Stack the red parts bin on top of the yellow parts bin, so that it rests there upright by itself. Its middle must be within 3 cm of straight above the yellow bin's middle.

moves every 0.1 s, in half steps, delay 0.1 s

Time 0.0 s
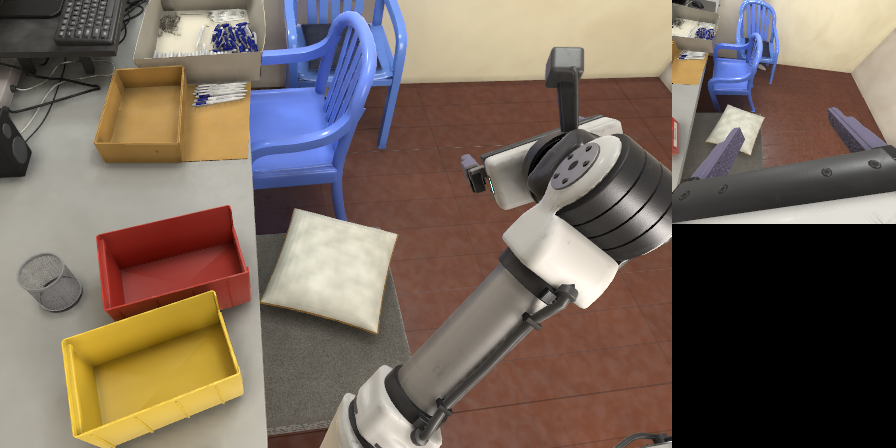C556 R560590339516560578589457514110e509622249

hold
R495504503500498500500
R485512506498496501500
R469528515497490504500
R451542523496482505500
R435556531496474505500
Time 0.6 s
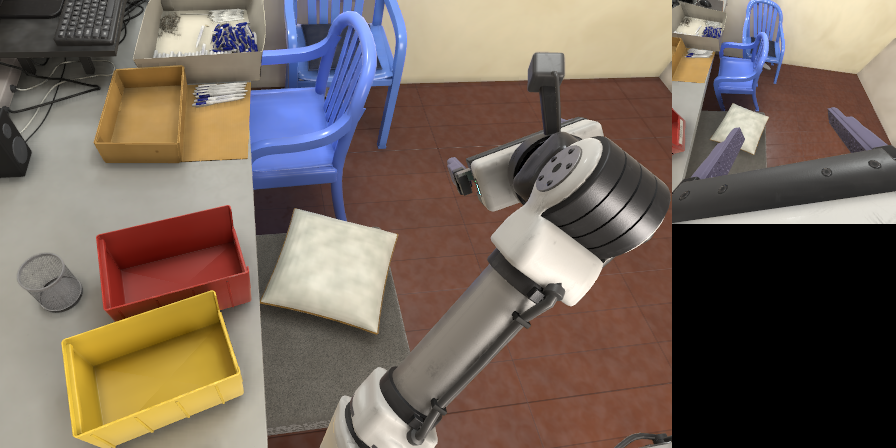C556 R553595342509562578589459521110e509624248

R425564534495468507500e500514479
R423566533493464508500
R423562531491462509500
R427558529491462509500
R430556527492462511500
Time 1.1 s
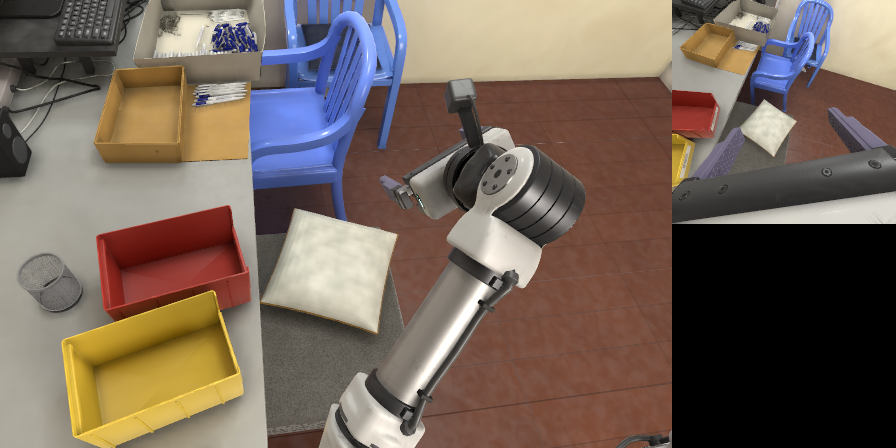C556 R534611350481566573580468550110e510627245

R432554526494462510500
R434554525493462508500
R437552523491464509500
R439550522491464509500
R439548522493462508500
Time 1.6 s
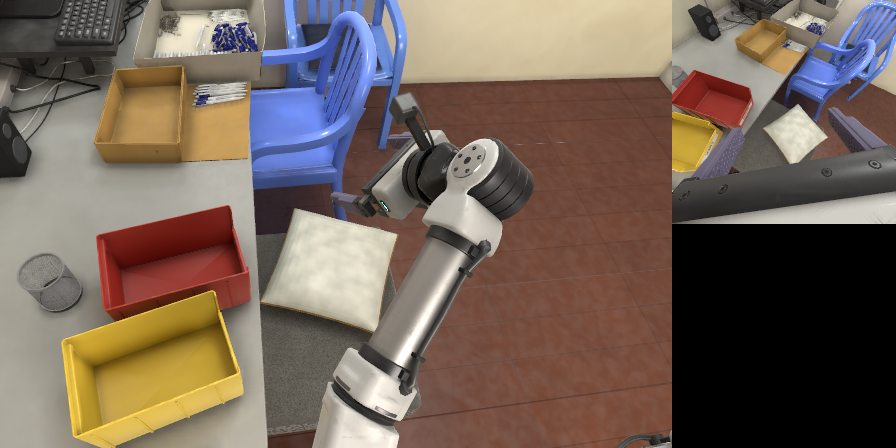C556 R517625356454568557562478576110e509624249

R439548522493462508500
R442548523491464509500
R443550520491464509460
R443548520494464510460
R443548520494464510460e505490550
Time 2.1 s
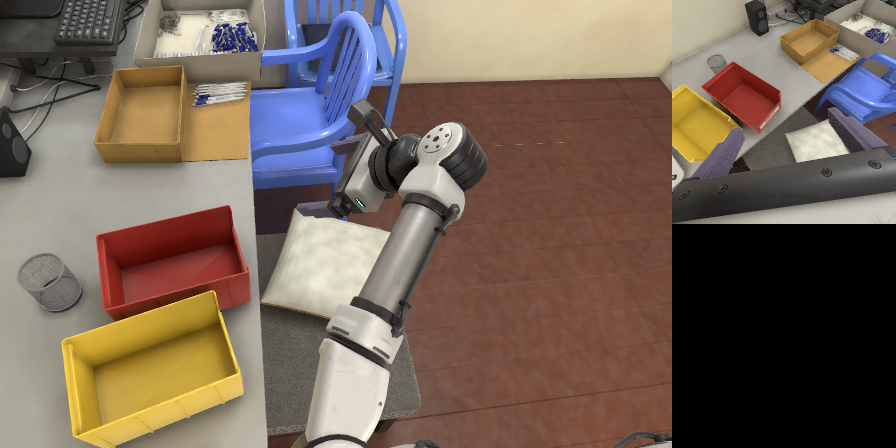C556 R502638362434567534535488593110e510622260

R441550521491464509500e508494560
R441550521491464509500
R441554521493464508460
R439554522493464508461
R437556523493464508500
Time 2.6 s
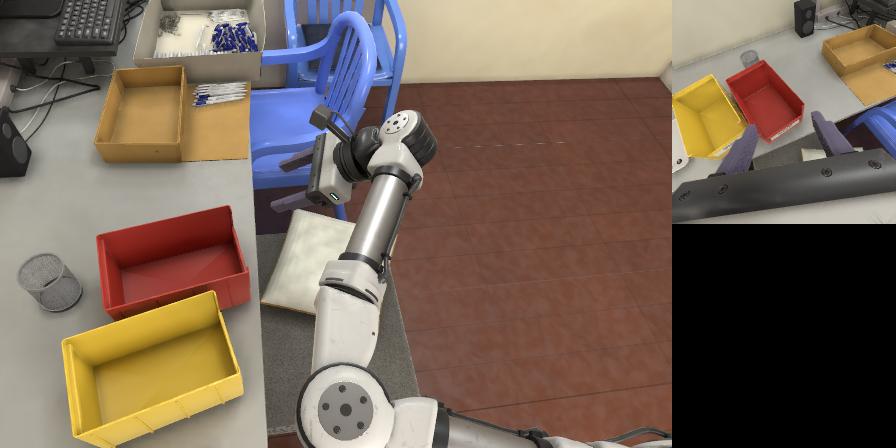C556 R486652367422562505503496600070e512623276

R435558527493464508500
R431562529493464508500
R428566531493464508500
R430566530495470507500
R432564530496478505500
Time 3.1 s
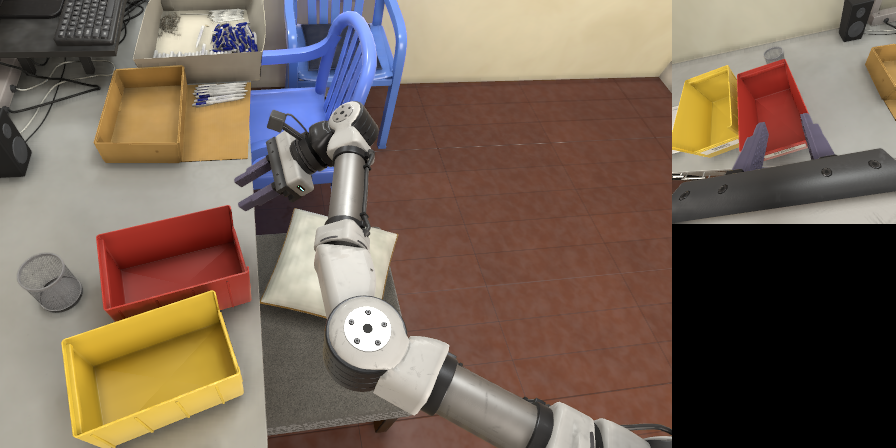C556 R468668374421556475471502596044e521630298

R442554527497488504500
R454546525
R468532520
R478522514
R489512509
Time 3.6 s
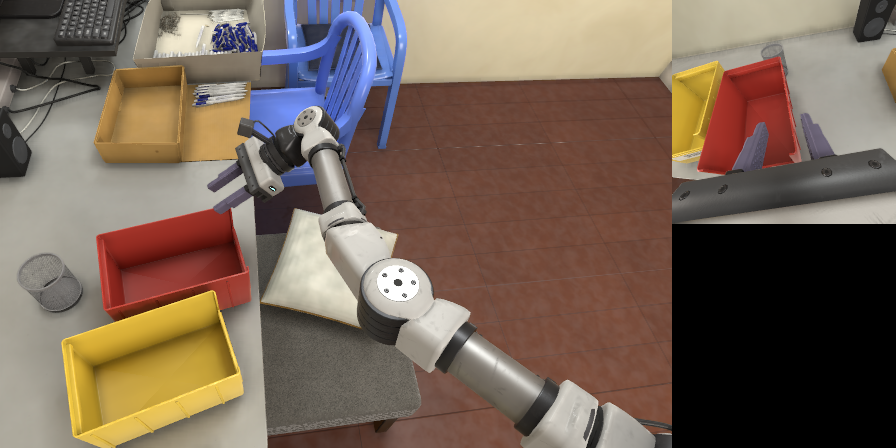C556 R457678379421554470466503594044e531635312

hold
hold
R497502499
R494508497
R488516495
R477528492
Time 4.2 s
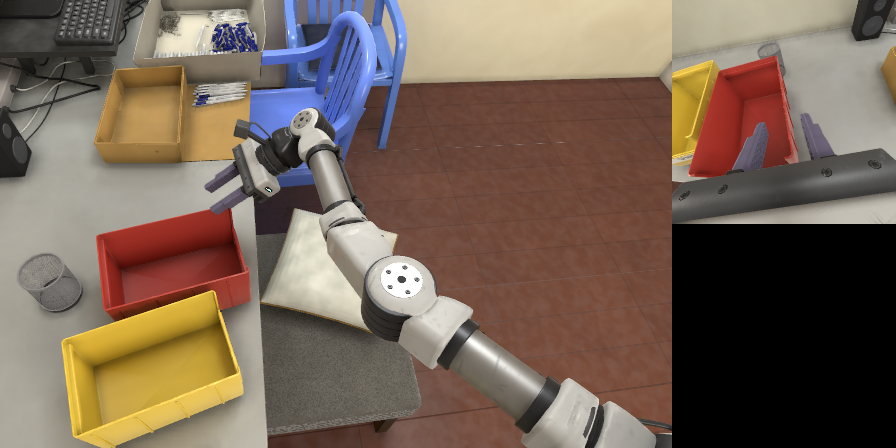C556 R456680379421554470466502594044e532637312

R467538491
R465542487
R469538490
R475530491
R481524494500500500460
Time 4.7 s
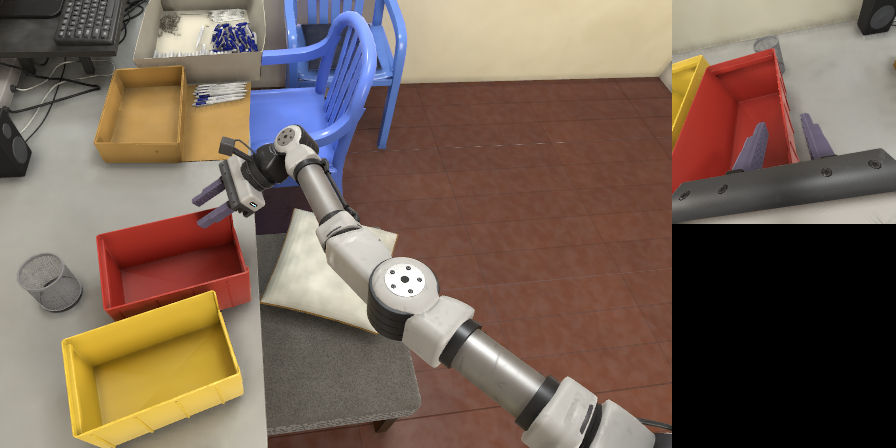C556 R448689376421554470466502594044e536641316

R487516498500500500460
R492510498500500500460
hold
R499502498500500500472
hold
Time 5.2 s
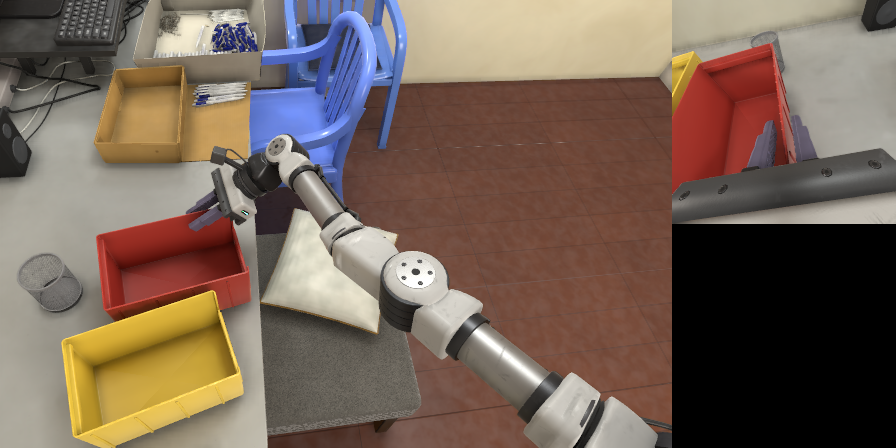C556 R445692376421554470466503594003e539642318

R500500500
R500500500502500499500
hold
hold
hold
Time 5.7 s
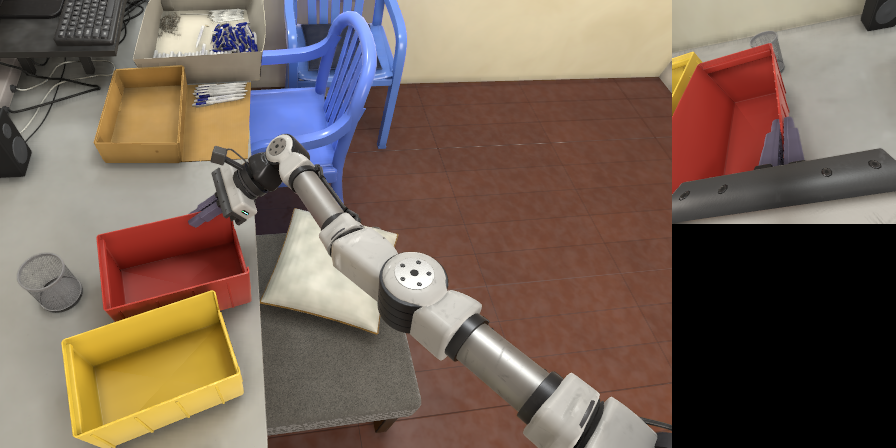C556 R445692376421554470466503594003e539642318

R500492500
R500480500
R498460501
R500438500
R502414499
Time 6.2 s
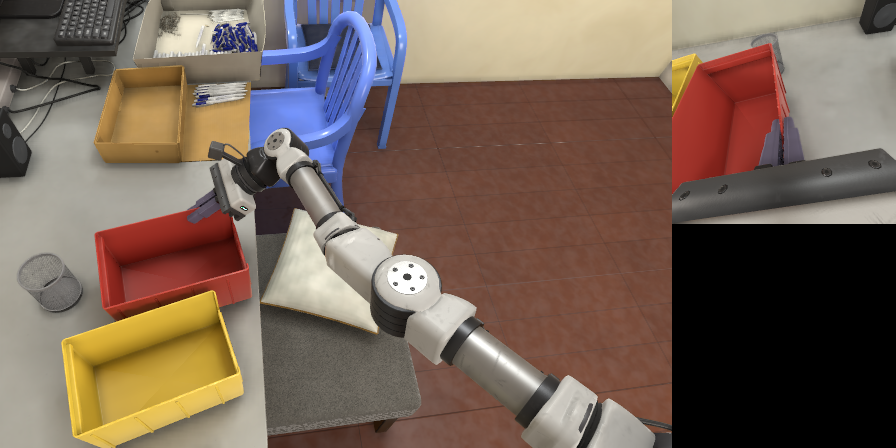C556 R445685376422556471466501594003e534639314

R502402499e478450485
R499394498e483446486
R499396498e490444490
R502408499
R502422499
